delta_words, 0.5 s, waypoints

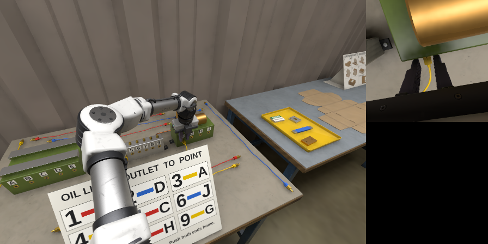R 5 557 597, -4 99 10, 93 0 38, 23. Base. Camera 630, 0 61 79, 100 0 0

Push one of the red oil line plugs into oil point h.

R right 40 up 37 near 11 cw 18 B500500500
